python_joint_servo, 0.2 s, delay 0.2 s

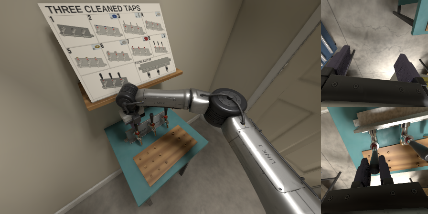R joints 98 14 -95 80 -85 86 -133, 584 -12 1005, 7 2 -100, 31 -95 0, 21. L joints -6 122 27 121 127 -89 40, 356 353 1175, 0 0 -100, 0 -100 0, 94. Torso joints 351. Base. Head -19 44. Camera 238 -26 1424, 68 -23 -69, -32 -95 0
right.servo_j([1.717, 0.250, -1.656, 1.394, -1.475, 1.505, -2.315])
right.gripper.move(0.021)
left.servo_j([-0.110, 2.134, 0.477, 2.107, 2.219, -1.549, 0.699])
left.gripper.move(0.094)
torso.move(0.351)
base.move(0.000, 0.000, 0.000)
head.move(-0.329, 0.767)

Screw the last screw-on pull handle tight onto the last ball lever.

right.servo_j([1.716, 0.245, -1.655, 1.379, -1.478, 1.504, -2.326])
right.gripper.move(0.000)
